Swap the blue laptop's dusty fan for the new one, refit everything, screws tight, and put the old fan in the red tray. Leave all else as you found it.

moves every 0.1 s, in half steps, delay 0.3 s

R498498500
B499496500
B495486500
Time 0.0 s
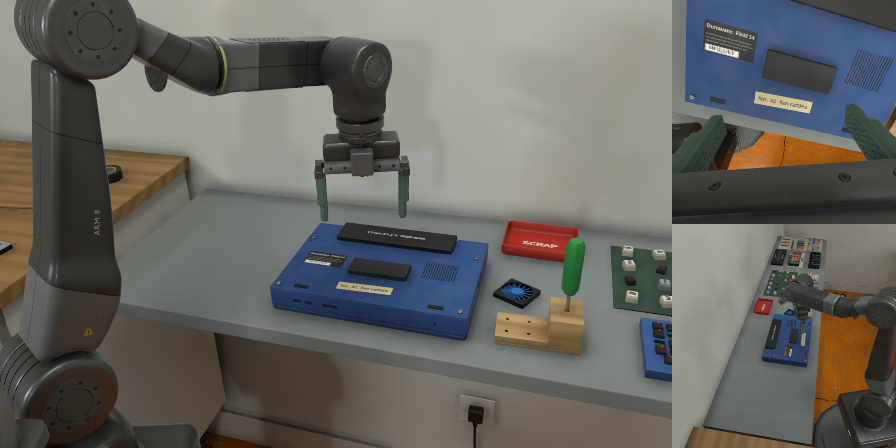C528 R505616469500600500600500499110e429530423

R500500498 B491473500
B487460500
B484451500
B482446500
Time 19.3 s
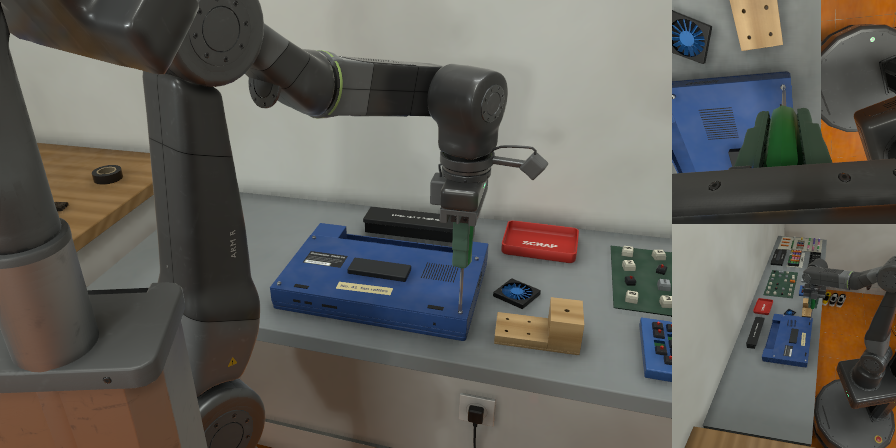C528 R539621442500600500466500406024e465527398

R498500500
hold
hold
R498500500500452500500
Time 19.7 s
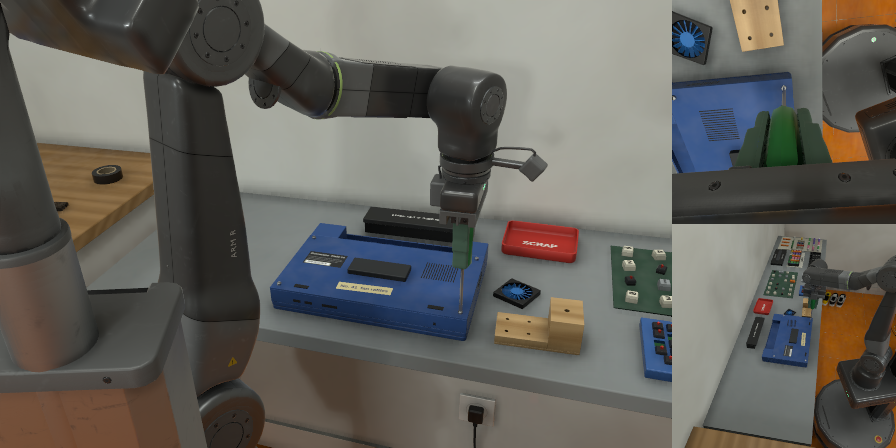C528 R539621442500600500466500406024e466527398

R498500500500406500500
R498500500500392500500
R498500500500390500500
R498500500500390500500
R498498500500390500500
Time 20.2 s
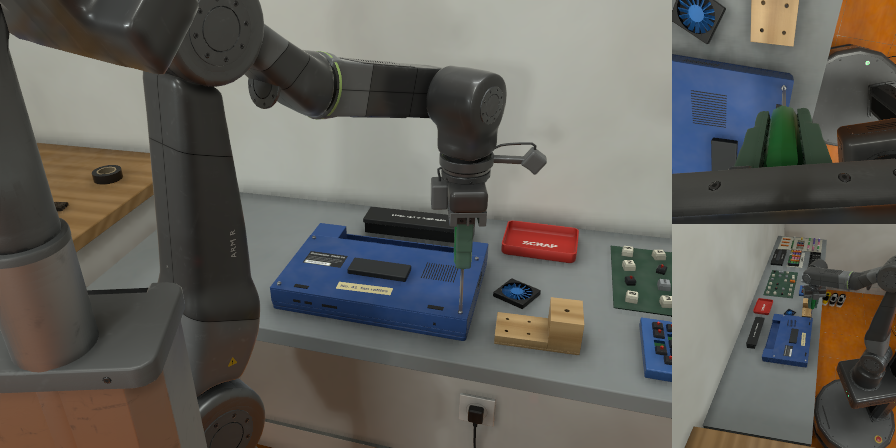C528 R539621442500600500500500400024e465527398

R498498500500390500500
R498498500500392500500
R498498500500392500500
R498498500500390500500
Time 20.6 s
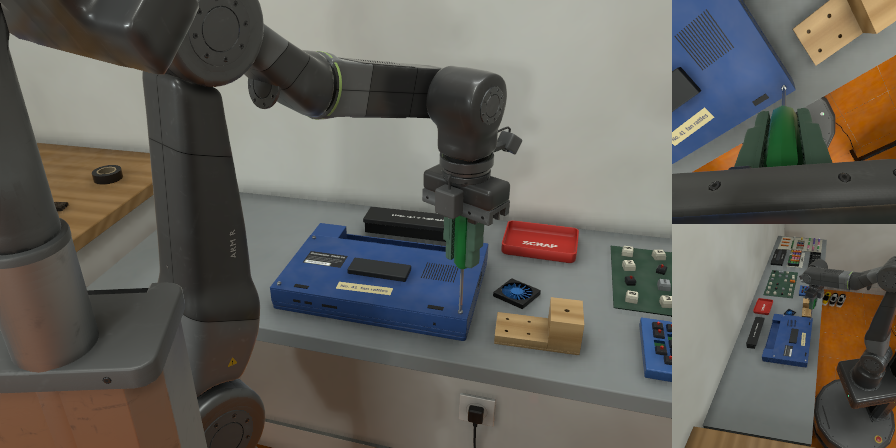C528 R539621442500600500575500434024e465527397

R498498500500390500500
R498498500500390502500
R498498500500390502500
R498498500500390500500
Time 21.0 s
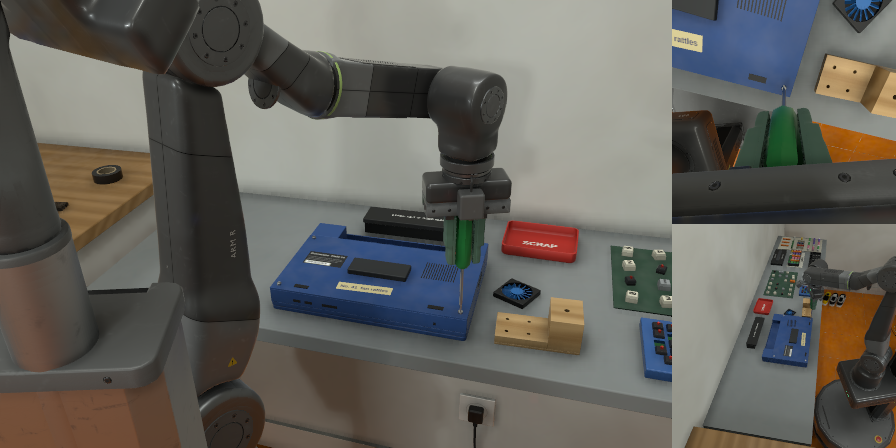C528 R539621442500600500599500511024e465527397

R496496499500390500500
R498496500500402500500
R498494500500464500500
R498492500500532500500
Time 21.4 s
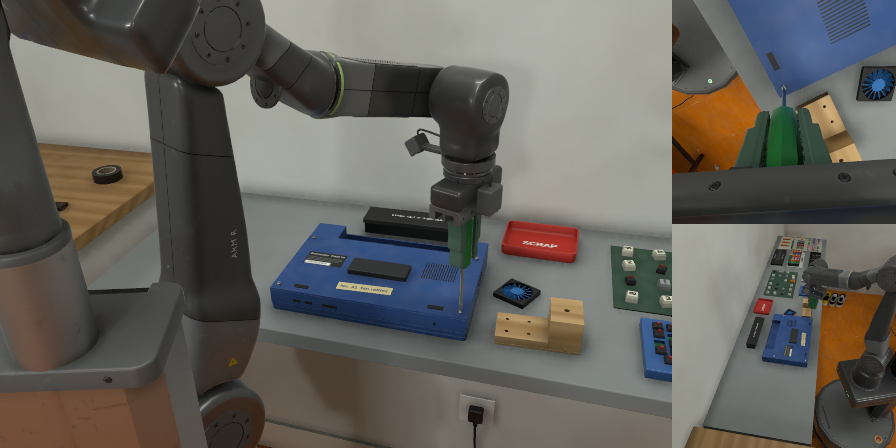C528 R539621442500600500557500582024e466527398

R498492500500580500500
R498496500500606500500
R498498500500614500500
R498498500500616500500
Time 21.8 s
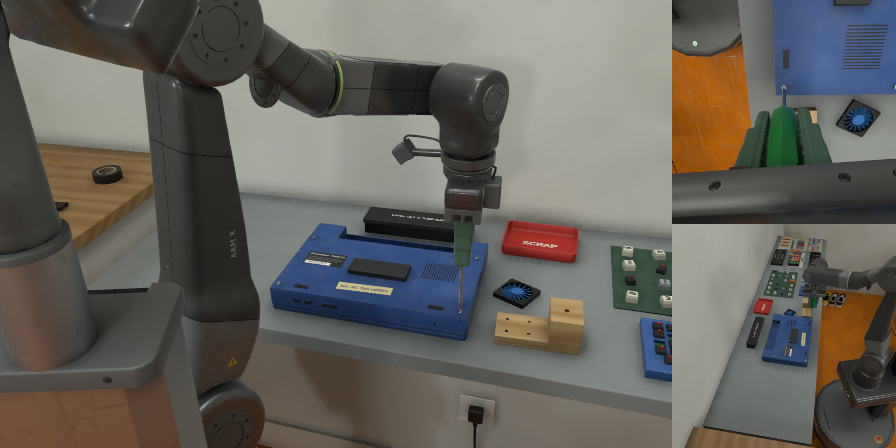C528 R539620442500600500532500595024e465527397

R498500500500616500500
R496500499500616500500
R496498499500616502500
R498498500500616500500
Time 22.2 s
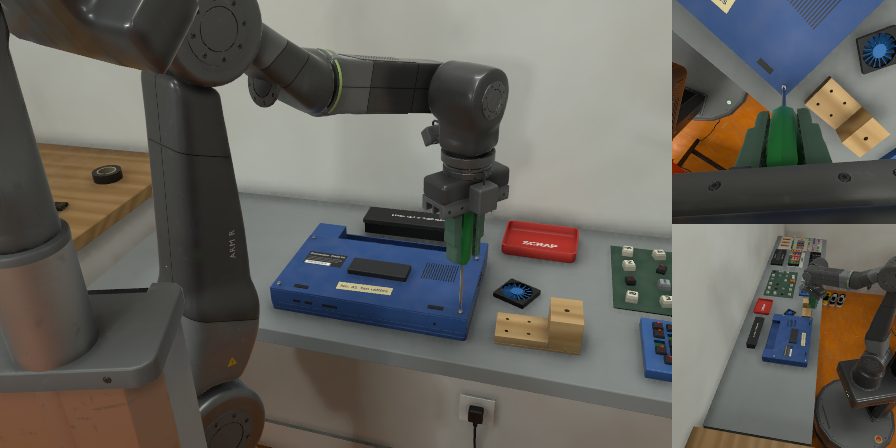C528 R539620442500600500587500549024e465527397

R500500502500616500500
R498500501500616500500
R498500500500618500500
R499500498500618500500
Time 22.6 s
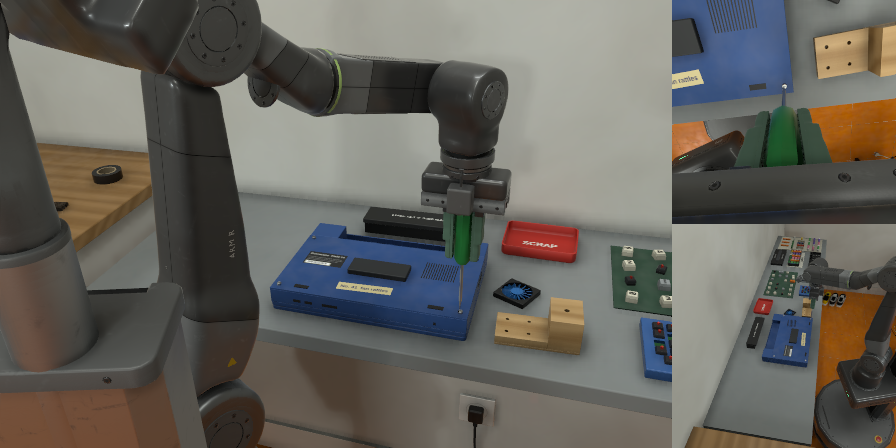C528 R539620442500600500588500452024e465527397

R499502498500616500500
R497504497500608500500
R500504502500566500500
R501504506500522500500
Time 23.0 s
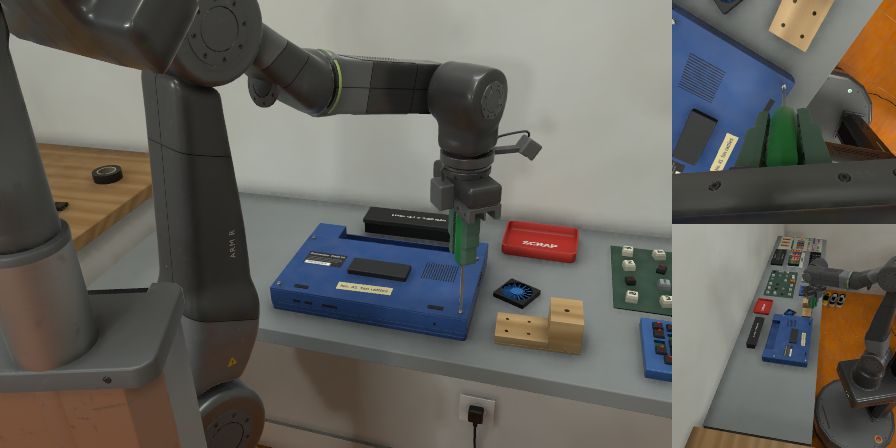C528 R539620442500600500517500402024e465527397

R501504506500504500500
hold
hold
hold
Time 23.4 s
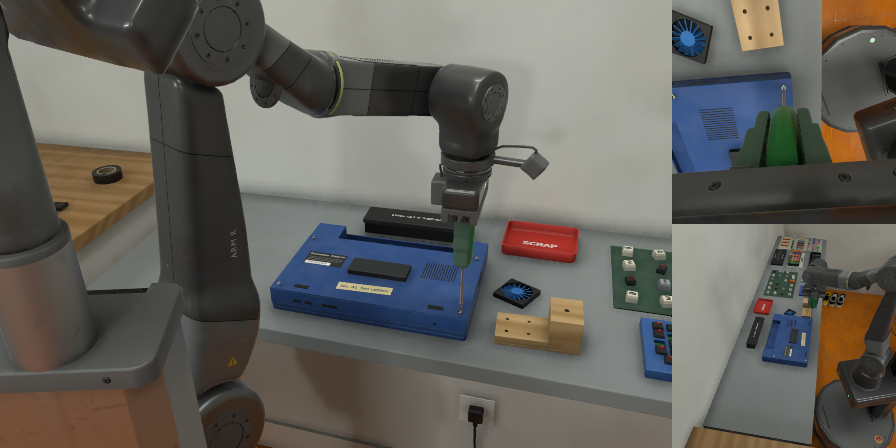C528 R539621442500600500466500406024e466527398

R498498500502454499500
R497498497502406499500
R497498497502392499500
R498498500500390500500
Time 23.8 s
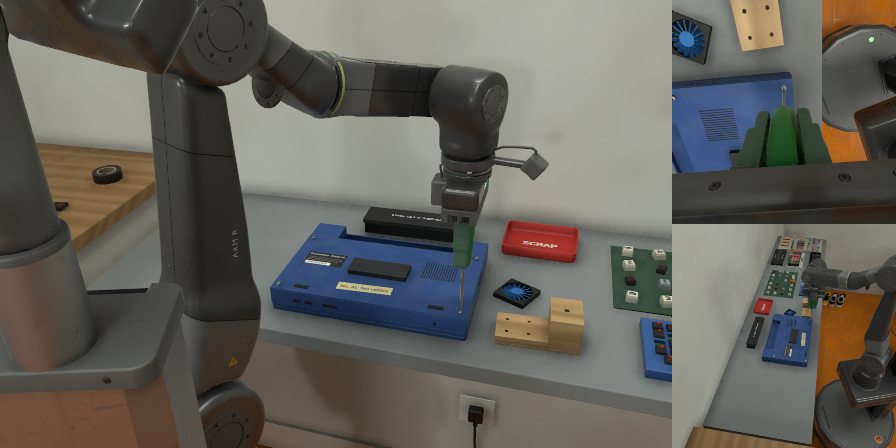C528 R539621442500600499471499404024e466527398

R498498500500390500500
R498498500500392500500
R498498500500392500500
R498498500500390500500
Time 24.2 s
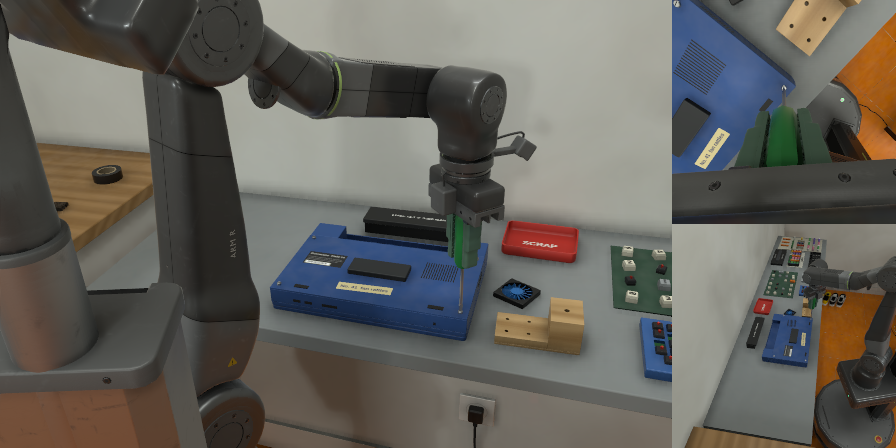C528 R539621442500600500551500414024e465527398

R498498500500390500500
R498498500500390500500
R498498500500390500500
R498498500500390502500
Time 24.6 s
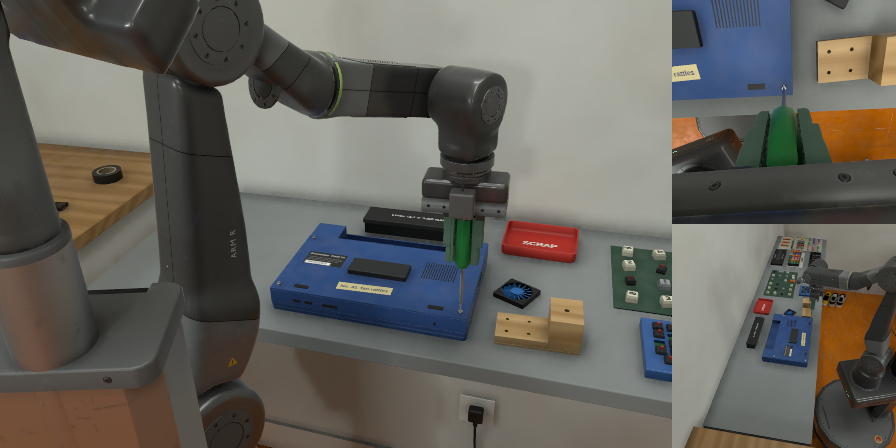C528 R539621442500600500598500480024e465527397

R498498500500390502500
R498498500500390500500
R496498499500390500500
R496496499500402500500
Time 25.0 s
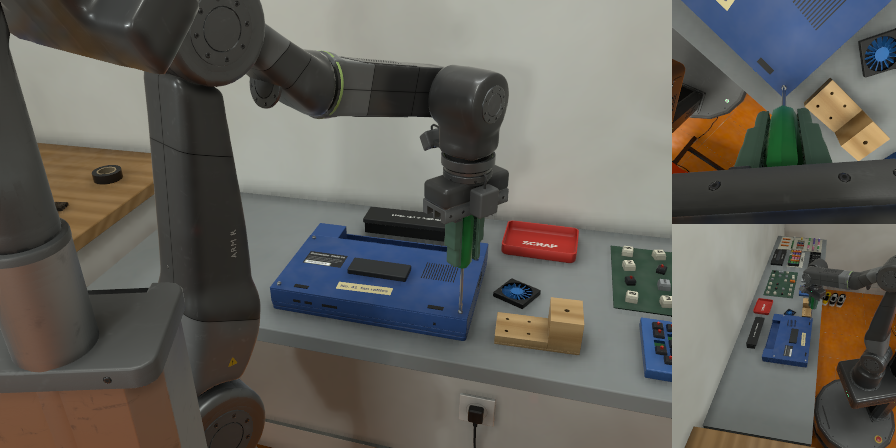C528 R539621442500600500586500551024e466527398

R498494500500464500500
R498492500500532500500
R498494500500580500500
R498496500500606500500
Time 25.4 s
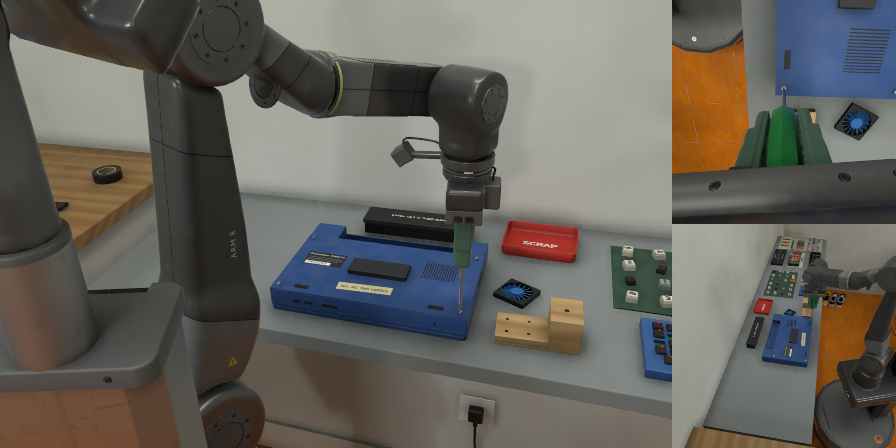C528 R539621442500600500522500598024e465527397

R498496500500614500500
R498498500500616500500
R498500500500616500500
R498500500500616500500
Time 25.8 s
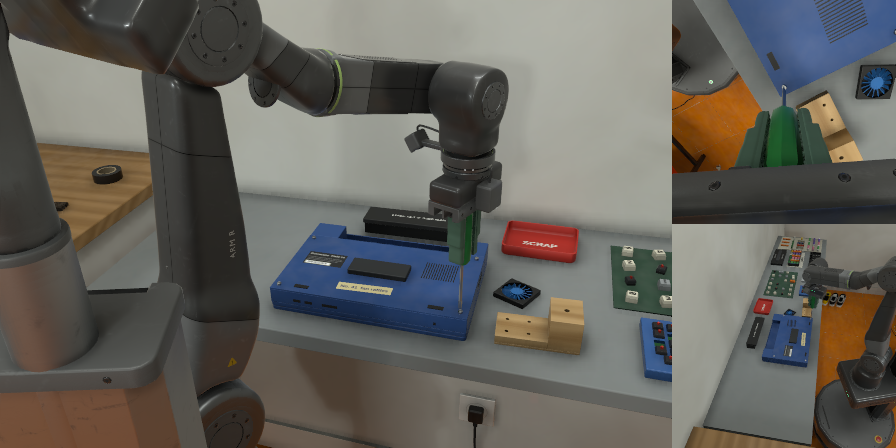C528 R539620442500600500574500567024e465527397

R498498500500616500500
R498498500500616500500
R498498501500616500500
R498500501500618500500
